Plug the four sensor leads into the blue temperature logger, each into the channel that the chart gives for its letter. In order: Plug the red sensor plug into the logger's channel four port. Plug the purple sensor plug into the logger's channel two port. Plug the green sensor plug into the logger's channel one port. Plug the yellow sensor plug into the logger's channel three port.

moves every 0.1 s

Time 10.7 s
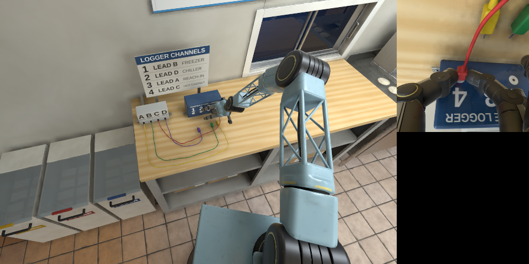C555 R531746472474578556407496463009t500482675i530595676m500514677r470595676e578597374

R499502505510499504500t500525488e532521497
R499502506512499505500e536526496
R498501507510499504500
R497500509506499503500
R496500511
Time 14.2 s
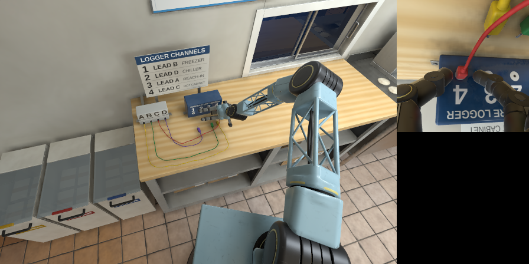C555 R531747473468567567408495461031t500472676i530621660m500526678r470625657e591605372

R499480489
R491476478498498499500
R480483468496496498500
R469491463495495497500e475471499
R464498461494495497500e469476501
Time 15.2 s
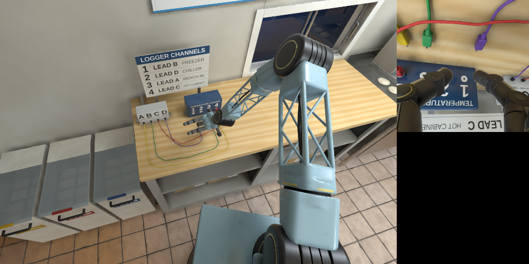C554 R506740440466578553413496451031t500472676i530621660m500526678r470625657e569583371

R483510481498499499500e481502503
R492507490e490502502
R497502497e497501501
hold
hold
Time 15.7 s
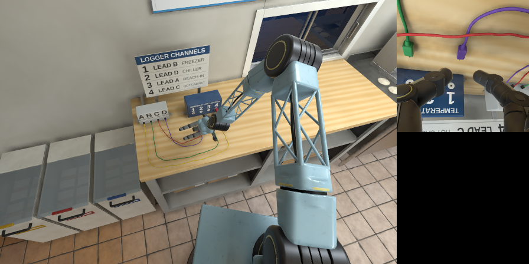C555 R501743435466579552414496450031t500472676i530621660m500526679r470625657e564583372

R499507501t500501500i500503497m500498500
R499515502t500503499i500502498m500494498r500499501
R499522502t500501500i500505496m500499500r500500499
R499522503
R499519501i500504496
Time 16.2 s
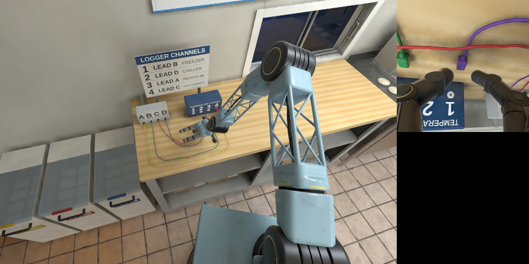C555 R500750436466579551414496450027t500473676i530624658m500524678r470622659e563590374

R499514500i500501499m500501500r500503497
R500508500r500503497
Rr500503497
hold
Rr500503497
Rt500501500m500498500r500506495
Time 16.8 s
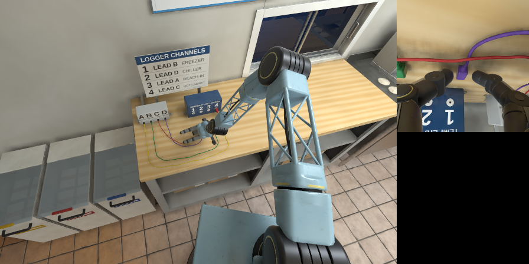C555 R500754436466579552414496450028t500473676i530625657m500525678r470618662e563594375

Rt500505500m500495500
R500501500
Rm500495500
Rt500504500m500495500
Rt500505500m500495500
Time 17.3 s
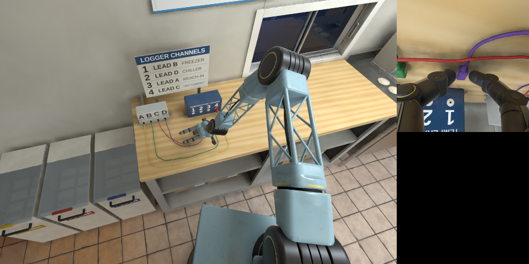C555 R500754437466579552413496450018t500477676i530625657m500519678r470624657e562594375

Rm500495500
Rt500505500m500495500
Rt500505498i500499501m500492497
Rt500515493i500495505m500476488r500497503
Rt500524488i500493506m500463478r500493506
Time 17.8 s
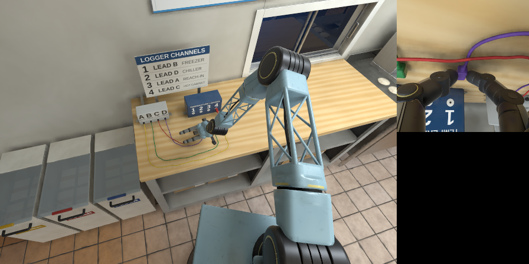C555 R500754437467579552414496450010t500481675i530623659m500514678r470623658e562594375

Rt500527486i500492506m500461476r500491508
Rt500524488i500490508m500464479r500492506
Rt500519491i500492506m500470484r500492506
Rt500522490i500493505m500466481r500493505
Rt500525488m500462478r500497502
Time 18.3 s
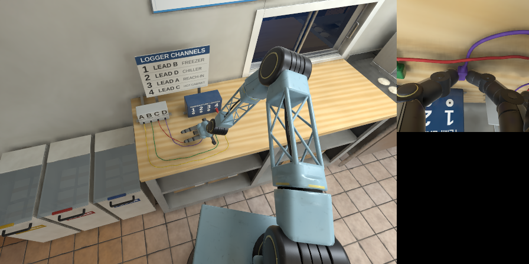C555 R500754436466579551414495450009t500482675i530614666m500514677r470607671e563594375

Rt500526488i500494504m500461477
hold
Ri500493504
Ri500493505
R501499501i500492505
R501491502
R502481504i500495503
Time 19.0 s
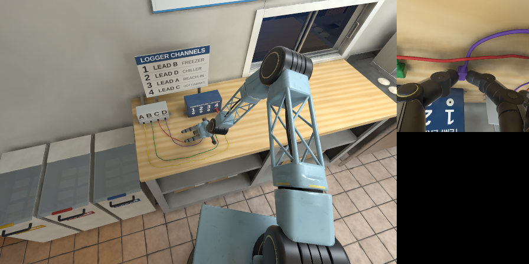C555 R500753436466579551414495450009t500482675i530609670m500514677r470605672e564593375

R503470509i500494503
R505466515500502500500t500521490i500494503m500467482r500502499
R510473527500505500500t500516494i500492505m500475488r500500499
R514486536500507500500t500511496i500492504m500481492e498495498
R512501538500506500500i500495502e497509503
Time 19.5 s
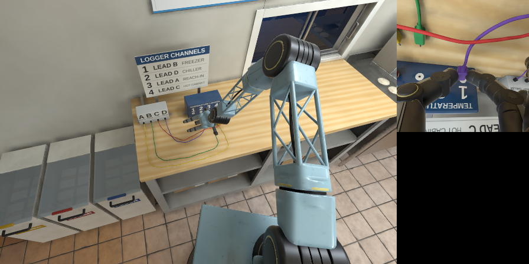C554 R504740447469579553411495455010t500481675i530599675m500514677r470604672e563583372

R508510535500505500500i500499500r500495503e496517506
R503514526t500513495i500499500m500479491r500493504
R500513518t500516493i500498500m500475488
R500509509t500519491m500471485r500498501
R500503503501501500500t500514494i500497501m500478490r500498501
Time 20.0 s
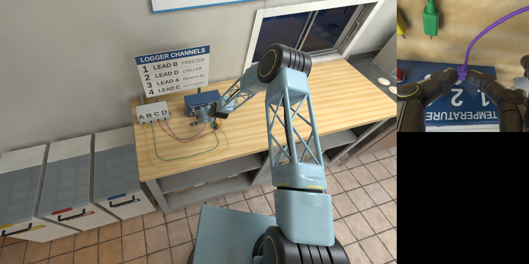C555 R506746459471579554409495459010t500481675i530594676m500514678r470598675e561592374

Rt500512496i500499501m500481492
Rr500499500
Ri500501500
R500501503499501499500
R498501507499503499500t500512495r500498501
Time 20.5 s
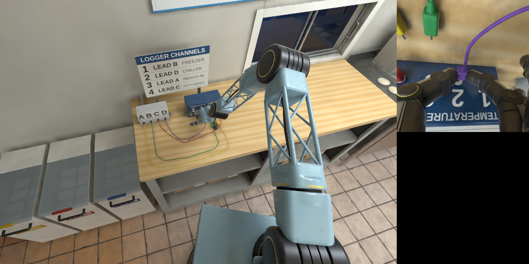C555 R506746460472579555408496460010t500481676i530594677m500514678r470597675e559592375

R496500509499503500500
R497500508499502500500
R499499508
R498500507r500499500
R497500506t500514494m500478490
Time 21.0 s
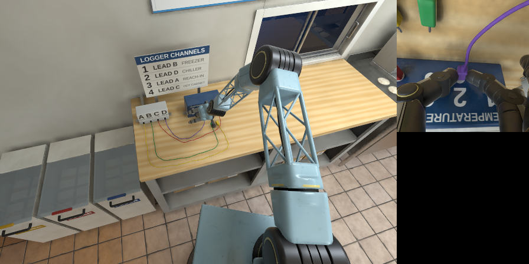C554 R505746464474580555407495463010t500481675i530594677m500515678r470595677e555592375

Rt500517493m500474487
Rt500520491m500470484
Rt500522490m500466482
Rt500525488m500462478
R499501502502500501500t500526487m500461476
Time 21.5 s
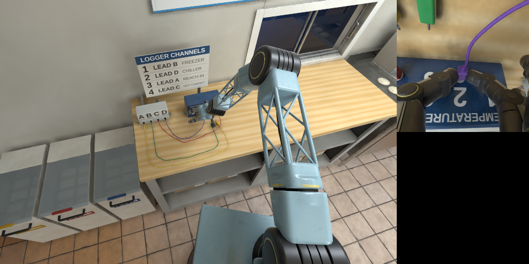C554 R505746464474580555407495463009t500482675i530594677m500514677r470594677e555593375

R499501503506499502500
R499502504510499504500m500461477
R498502506512498505500
R498502507511498505500
R497500509
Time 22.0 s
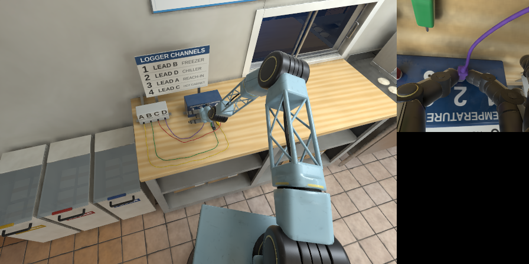C554 R505747465469570564408496461009t500482674i530594677m500514677r470594677e565599377

R496500511
R495500512
R496500510
hold
R496500508
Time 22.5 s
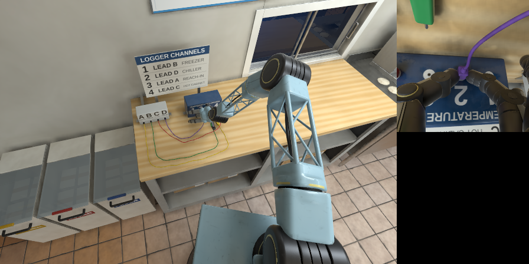C554 R504747466468569565408495461009t500483674i530594677m500515677r470594677e566601377

R497500505
R498499502e505503500
R499499500
R499499499
R499499499
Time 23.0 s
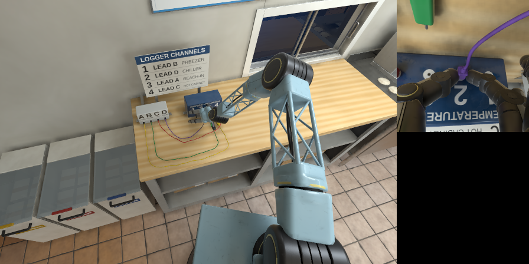C555 R505747465468568566408495461009t500482674i530594677m500514677r470594677e567600376

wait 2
Rt500516493m500475488
Rt500503499m500495499
Rt500499500m500501500
hold
Rt500500499m500500499
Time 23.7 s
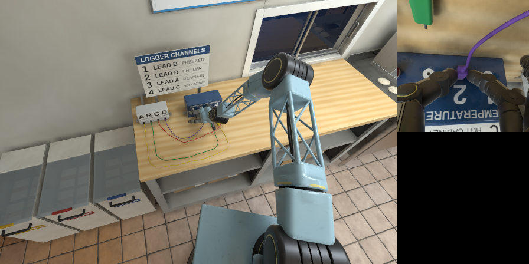C555 R504746465468568566408495460013t500480675i530594677m500517678r470594677e568600376

Rt500500499m500500499
Rt500497500m500503500
Rt500491500i500514493m500510500r500514493
Rt500489501i500519489r500520489
Rt500493501i500519489m500506500r500523485
Rt500498501i500516489r500516489
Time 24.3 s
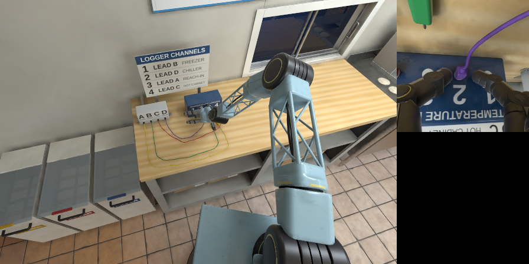C555 R504746465468568566408495460032t500471675i530610668m500525678r470612667e568601376

Rt500501500i500513490r500512491
Rt500502500i500509492
Rr500503497
hold
Ri500502499r500501499
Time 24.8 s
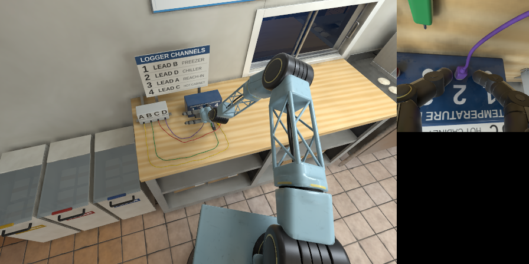C555 R504746465468568566408495460030t500472676i530623658m500526678r470622659e568601376

Rr500504496
hold
Rr500504496
R501496498
R503486494r500504496
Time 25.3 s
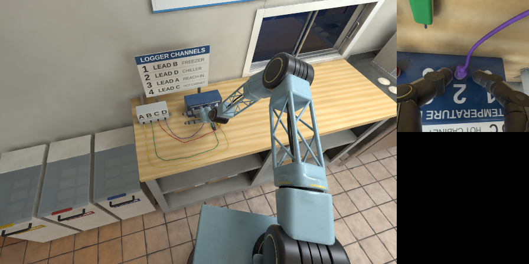C555 R505745465468568566408495460030t500472676i530625657m500526678r470622659e568600376

R508479487498501499500
R518480476495503498500
R527488467491504497500
R533498464490505496500e500469490
R531505468491504496500
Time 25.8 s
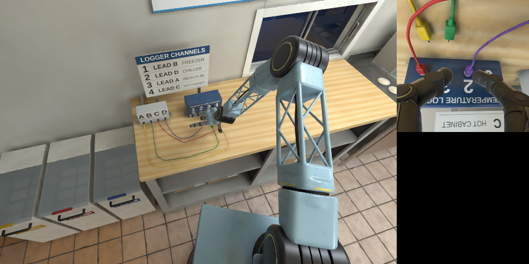C554 R516739451475576560406495466030t500472676i530625657m500526678r470622659e568584372

R525510475
R516510484497501499500
R508507492
hold
hold
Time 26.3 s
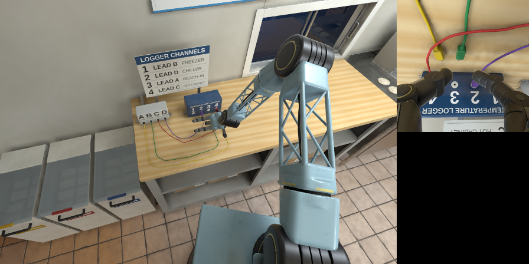C555 R522743445477579557406495468030t500472676i530625657m500526678r470622659e571583371

hold
R501507502r500503497
R500515503t500503499i500499501m500494498r500502498
R500522503500499500500t500501500i500500499m500499500r500503497
R500522503t500503499i500499501m500495499r500503498
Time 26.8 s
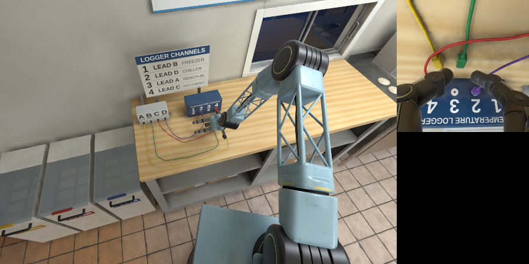C555 R522749446476579557406496467026t500473675i530623658m500523677r470621660e571588372

R500520501t500507498i500496503m500490497r500499500
R500514501t500500501i500502498m500499500r500503497e501515504
R499508500m500505502e502508502
Re501503501
R500501499t500497501
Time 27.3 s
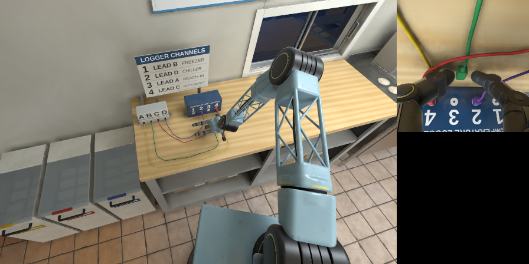C554 R522754446476579557406496467025t500475675i530624658m500524678r470624657e571594374

Rt500497501
Rt500500501m500498500
Rt500504501m500495500
Rt500504500
Rt500505500m500495500
Rt500506500m500495500
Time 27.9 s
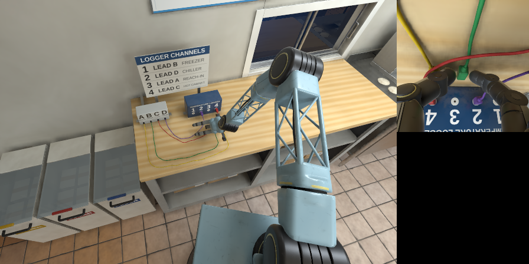C555 R522754446476578557406496467019t500477676i530624657m500520678r470624657e571594374

Rm500495500
Rt500505500m500495500
Rt500505498m500492497
Rt500515493i500495504m500477489r500495505
Rt500525487i500493506m500464479r500493506
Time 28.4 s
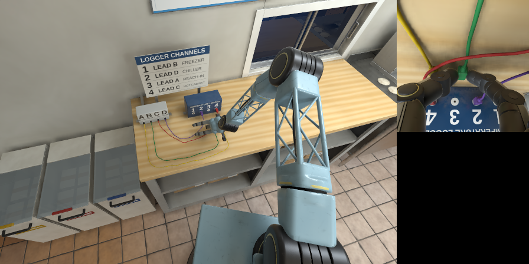C555 R522754446477578557406496467010t500482676i530622659m500515678r470622659e571594374

Rt500527486i500492506m500461477r500493506
Ri500492506m500461477r500492506
Rt500526487i500492506r500492506
Ri500492505r500492506
R500500500i500492505r500492505
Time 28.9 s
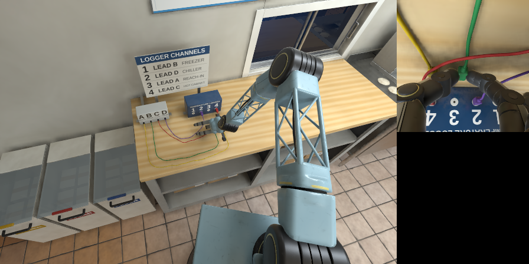C555 R522754446476579557406496467009t500483675i530610668m500515677r470611668e571594374

Ri500492505r500492505
Ri500492505
Ri500492505r500494504
R500499501i500492505r500495503
R499490501500500499500i500492505r500497502
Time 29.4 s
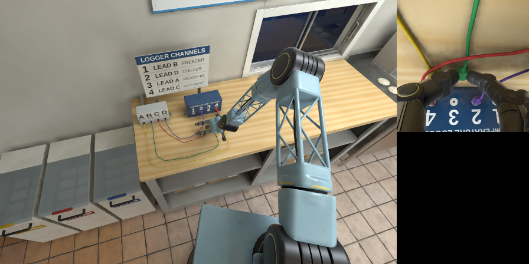C555 R521754446476579557406495467009t500483675i530605672m500515677r470601674e572594374

R497478502
R493466502t500524489i500495503m500463480e490470492
R487461502t500519492i500496502m500471486r500499500e488466490
R475466505500498500500t500514495m500479491
R462477506500497500500t500513495
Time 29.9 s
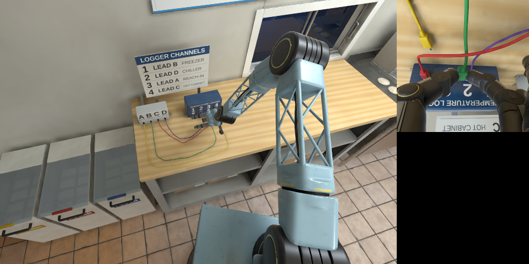C554 R514738448475579556406495465010t500482675i530597676m500515677r470600675e566581371

R453490508500496500500t500512495m500481492r500498501
R452501508500496500500r500497501
R461512511500497500500
R472520513500498500500
R484522513t500515494i500500499m500477490r500498501
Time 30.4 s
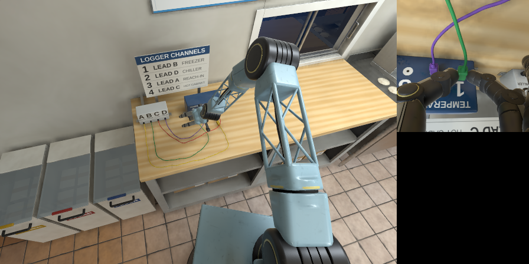C555 R494742453472579555408495460010t500482675i530596676m500515678r470596676e550584373

R493520511t500518492m500473487
R497511506t500521490i500499500m500469484
Rt500520491i500498501m500471485r500498500
R500499500t500514494i500496502m500478490r500497501
Rt500512495i500497501m500481492e503501500
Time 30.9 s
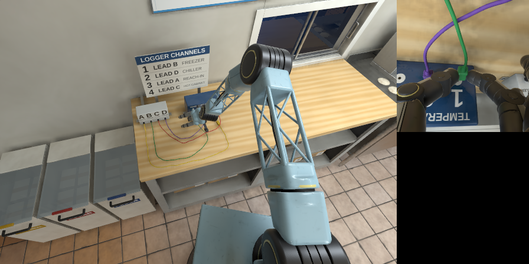C554 R493746456472579555408495460010t500482675i530594677m500515677r470593677e547590374

Ri500499500r500500501
Rr500501500
hold
R500501502500501499500
R500501507499503499500
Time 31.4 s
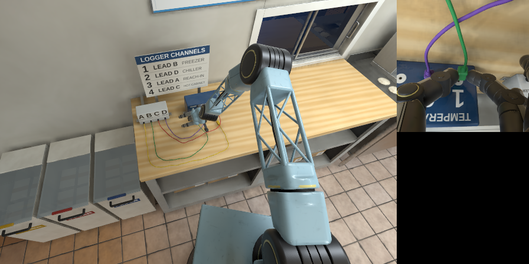C555 R493746456473579555408496461010t500482675i530593677m500515678r470594677e547590374

R498501509
R498500509500502500500
R499500507
R499499507
R498500506i500501500r500501499
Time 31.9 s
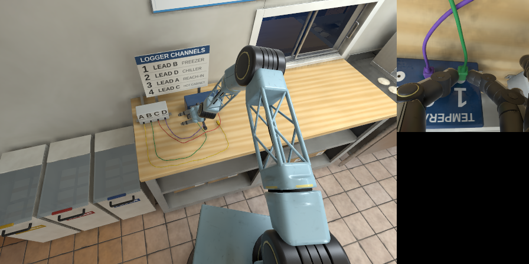C554 R492746460475579555407496463010t500482675i530593677m500515677r470594677e543591375

Rt500516494m500476489
Rt500518492m500472486
Rt500521490m500468483
Rt500524488m500463479
R500501503t500526487m500461477
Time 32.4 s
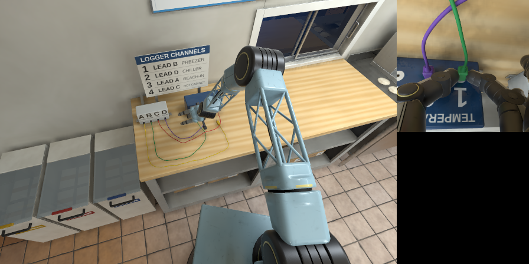C555 R492746461475579555407496463009t500483675i530594677m500515677r470595676e543591374

R499500504
R498500506
R498501508
R498502509
R498501510
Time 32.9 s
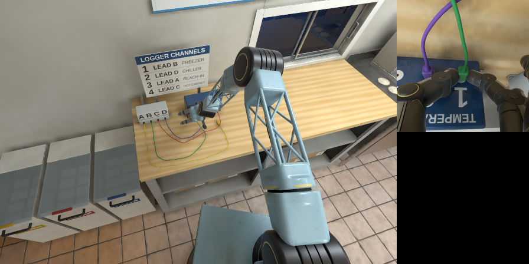C554 R492746462475579555407496463009t500483675i530594677m500515677r470595676e542592375

R497502510
R497502509
hold
hold
R498501507
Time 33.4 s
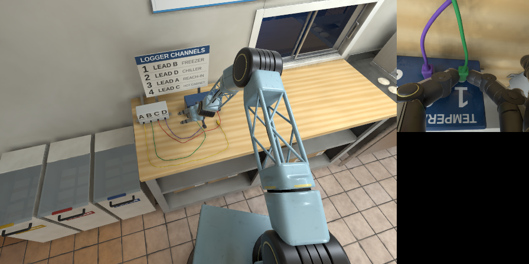C554 R491746463475580555407496463009t500483674i530594677m500515677r470595676e542593375

R499501503
R500500501
R500500499
R500500498
Rm500461478
Rt500520491i500498501m500469484r500498501
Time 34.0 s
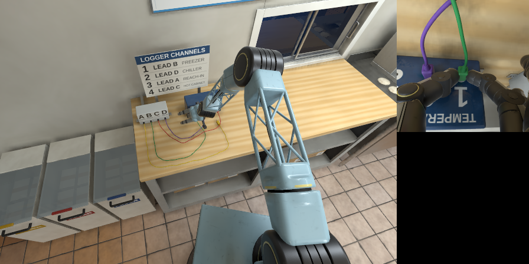C555 R492746462475579556407496463009t500483675i530593677m500515677r470594677e542592374

Rt500516493m500475488r500497501
Ri500499500m500474488r500498501
Rt500508497m500488495r500501500
R501500500t500501500i500501499m500499500r500502499
Rt500500499m500501500
Rt500499500i500501500
Rm500500499
Rt500498500m500501500
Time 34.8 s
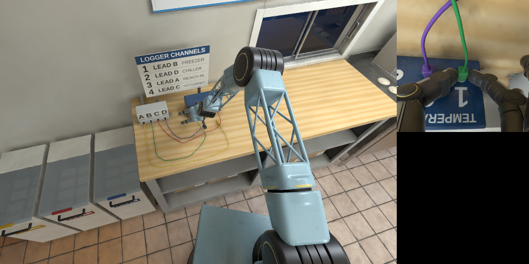C555 R492746462475579556407496463014t500481675i530594677m500518678r470594676e542592374

R500500500t500494500i500506498m500505500r500506498
Rt500490500i500517491m500509500r500515492
Rt500493500i500523486m500507500r500517491
Ri500520487r500516490
Ri500514490r500515489
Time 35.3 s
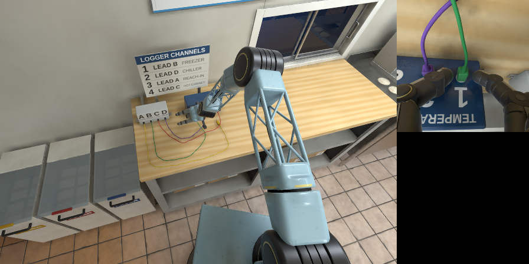C555 R492746462475579556407496463030t500472675i530618663m500526678r470613666e542592375

Ri500508493r500512490
Ri500504496r500509493
Ri500504496r500505496
Ri500503497
Ri500503497
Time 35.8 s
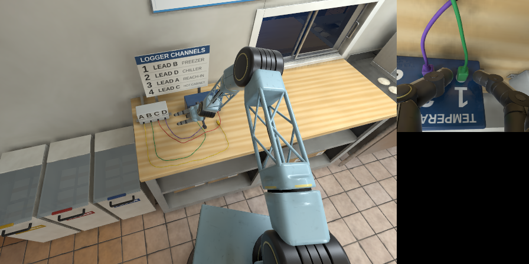C555 R492746462475579556407496463030t500472675i530620661m500526678r470623659e542592374

Ri500503497r500502498
Ri500503497
Ri500506494
R501493497
R503484493
R514479490500498500500e523480496
R528482487500496500500
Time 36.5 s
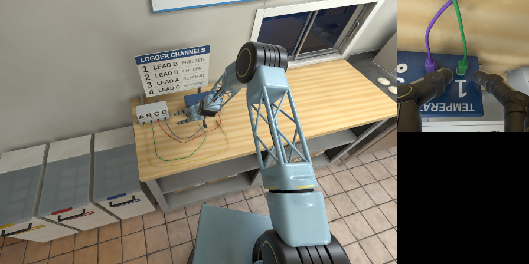C555 R494741459474579555407496463030t500472675i530619662m500526678r470623659e546587373

R542489488500494500500
R548496489500493501500
R550501489500493501500
R551503489500493501500
R549504490500493501500
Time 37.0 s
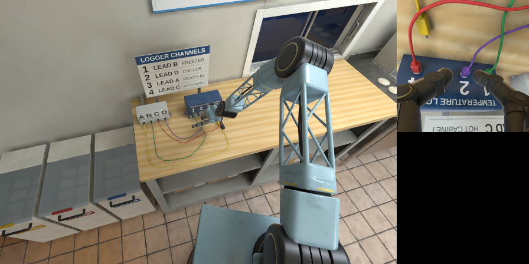C555 R516739453468579553412496453031t500472675i530619662m500526678r470623659e575585371

R546505491500494501500
R537508492500496501500
R527510495e536515492
R514508497500499500500e520511496
R506504499
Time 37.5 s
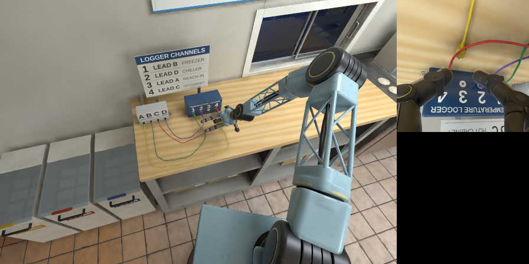C555 R533743450465579551415496447031t500472675i530619662m500526678r470623659e597591366

hold
hold
R503502492r500502498
R507506484m500498500
R509510480t500505499i500504497m500490497r500500499
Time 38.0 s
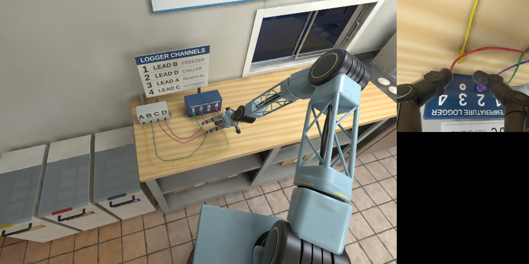C555 R535744447465579551415496447030t500472675i530619662m500526678r470622659e599591366

R509514482500499500500t500499500i500506495m500499500r500503497
R506521488t500505499i500504497m500492498r500502499
R502524498t500499501i500503497m500504502
R495518511r500504496
R490508521
